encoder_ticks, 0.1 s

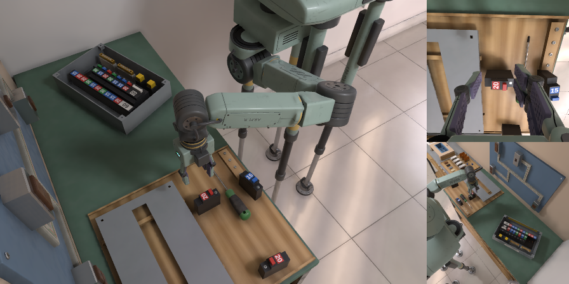R joints -94 107 70 110 66 102 69, 573 241 136, 0 0 -100, -100 2 0, 54. Torso joints 560. Base. Camera 792 680 923, -32 -51 -80, -84 54 -1
981,3269,2848,3302,2803,3205,2834,54,560,0,0,2048

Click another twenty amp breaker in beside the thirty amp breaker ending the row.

961,3248,2867,3289,2839,3200,2889,54,560,0,0,2048
